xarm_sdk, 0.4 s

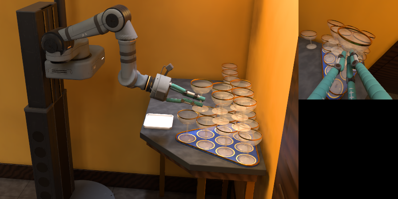R 644 -195 180, 96 4 -28, 26 -49 83, 15. Base. Camera 672 -1604 801, -15 90 -40, 99 17 1
arm.set_servo_cartesian([643.7, -194.5, 180.1, 108.7, -28.8, 83.3])
arm.set_gripper_position(99)
base.move(0.0, 0.0, 0.0)

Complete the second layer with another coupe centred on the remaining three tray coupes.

arm.set_servo_cartesian([647.0, -194.3, 155.7, 108.6, -28.8, 83.2])
arm.set_gripper_position(67)
